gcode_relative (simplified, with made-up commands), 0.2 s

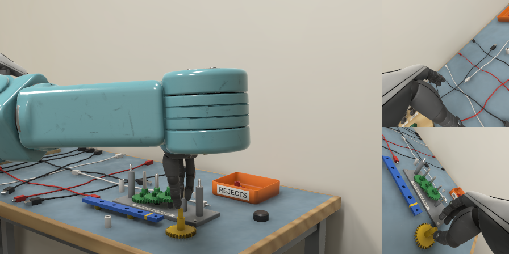R 452 -260 74, 7 3 -100, 92 38 8, 25, tips 15 27 124, 24 66 126, 7 67 125. L 459 292 206, 0 0 -100, -100 0 0, 96, tips 15 12 123, 21 -106 124, 4 -106 125. Base. Camera -269 -860 375, 77 61 -17, 62 -78 -1

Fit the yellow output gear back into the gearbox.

T1 G91 G1 X-1.7 Y0.0 Z-15.2 A0.0 B0.0 C0.0 S21.1
T1 M100 (thumb) -0.1 3.2 0.0
T1 M100 (index) 0.0 -3.9 0.0
T1 M100 (middle) 0.0 -2.0 0.0
